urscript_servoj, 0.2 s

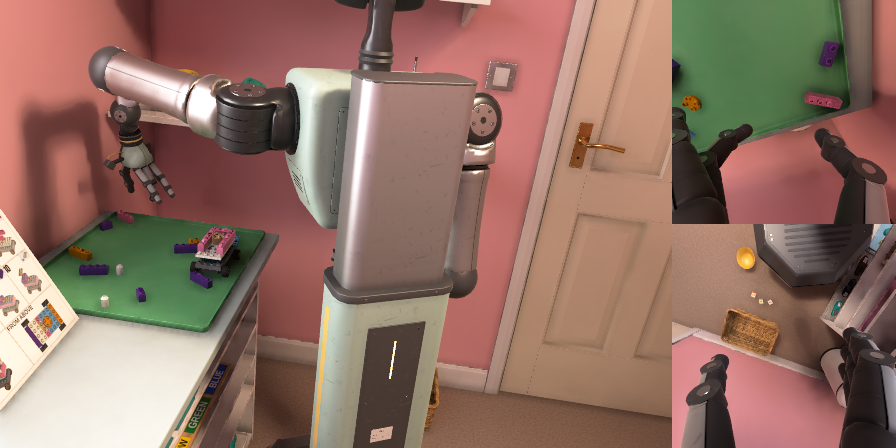R joints -14 2 -14 129 -3 -115 -73, 348 -157 8, 0 0 -100, 0 100 0, 126, tips 0 -75 145, 23 74 147, 0 74 147, -23 74 147. L joints 101 44 -122 63 -63 23 -31, 647 407 112, 8 -13 -99, 81 59 -1, 72, tips 0 45 145, 23 -103 129, 0 -44 147, -23 -102 129. Torso joints 667. Base. Camera -959 452 716, 85 -34 -39, -33 -94 9
servoj([-0.2364, 0.0334, -0.2388, 2.2473, -0.0568, -2.0092, -1.2794]) # right
rq_move(0) # right
set_thumb([0.000, -0.075, 0.145]) # right
set_index([0.023, 0.074, 0.147]) # right
set_middle([0.000, 0.074, 0.147]) # right
set_ring([-0.023, 0.074, 0.147]) # right
servoj([1.7548, 0.7621, -2.1278, 1.1042, -1.1060, 0.3953, -0.5332]) # left
rq_move(109) # left
set_thumb([0.000, 0.045, 0.145]) # left
set_index([0.023, -0.103, 0.129]) # left
set_middle([0.000, -0.044, 0.147]) # left
set_ring([-0.023, -0.102, 0.129]) # left
set_torso([0.667])
set_base([0.000, 0.000, 0.0000])

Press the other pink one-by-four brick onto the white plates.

servoj([-0.2365, 0.0327, -0.2381, 2.2475, -0.0564, -2.0098, -1.2806]) # right
servoj([1.6549, 0.6223, -2.2311, 0.7792, -1.0201, 0.5866, -0.6928]) # left
rq_move(108) # left
set_thumb([0.000, 0.046, 0.145]) # left
set_middle([0.000, -0.045, 0.147]) # left
set_ring([-0.023, -0.103, 0.129]) # left
set_base([0.000, 0.000, -0.0004])
